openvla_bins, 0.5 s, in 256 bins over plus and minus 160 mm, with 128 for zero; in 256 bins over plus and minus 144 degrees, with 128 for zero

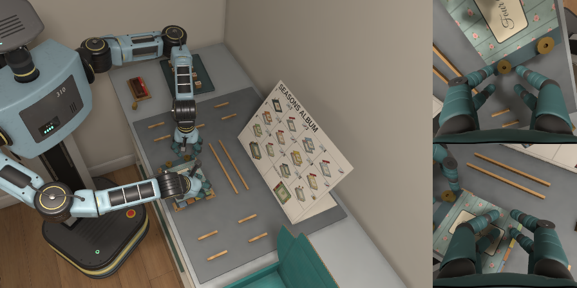R -56 139 1227, 37 8 93, 79 50 -36, 17, tips 19 -16 131, 19 17 131, -19 16 131, -19 -16 131. L -109 25 1312, -4 61 79, -100 -9 2, 34, tips 19 25 131, 19 -25 131, -19 -24 131, -19 24 131. Base. Camera 1132, 4 -61 -79

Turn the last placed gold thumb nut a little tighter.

128 128 128 128 128 128 39 128 128 128 128 128 128 128 129 128 128 128 128 128 133 133 128 128 128 76 128 128 128 128 128 128 128 128 128 128 128 128 128 128 128
